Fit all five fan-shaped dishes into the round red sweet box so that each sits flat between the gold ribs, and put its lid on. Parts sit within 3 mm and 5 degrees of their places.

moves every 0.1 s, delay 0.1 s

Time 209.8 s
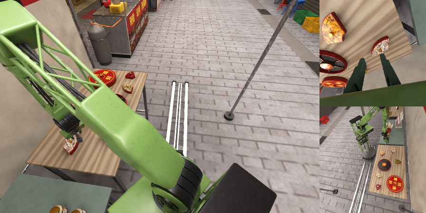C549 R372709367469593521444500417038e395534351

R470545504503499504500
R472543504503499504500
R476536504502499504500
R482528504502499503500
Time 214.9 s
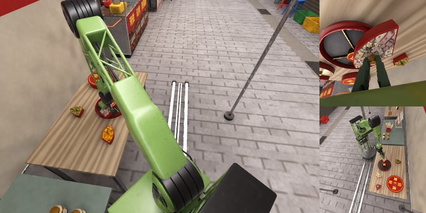C549 R397730446464588530436500423017e431559414

R530502537500502500500
R528504535501502500500
R525505531
R518504524500501500500
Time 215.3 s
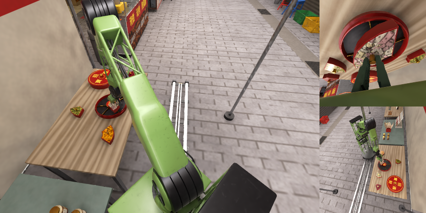C549 R408731460464588531435500424017e441561421

R512503515500501500500
R506501508
hold
hold
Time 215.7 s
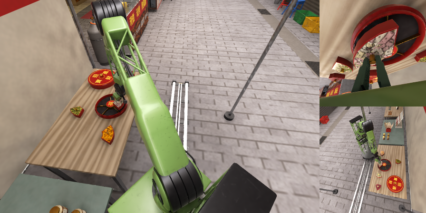C549 R414732468465588531434500425017e447563425

hold
hold
R500501500
R500504501499499500500
R500509501
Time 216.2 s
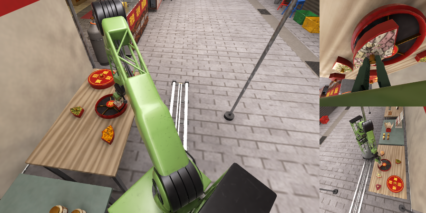C549 R413733468465588531434500425017e447563425

R500514501
R500517500
R500518500
R500514500
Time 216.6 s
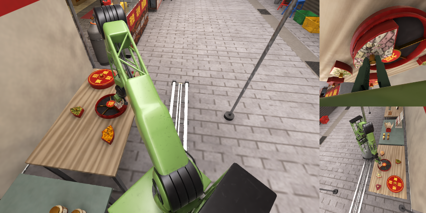C549 R414739468465589530434499425017e446568427

R500511500
R500506499
R500503500
hold
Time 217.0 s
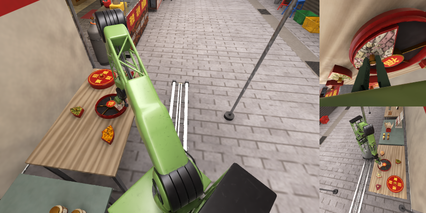C549 R413743468465588530434499425017e445573429

R500500500
hold
hold
R500500500500500500522
hold
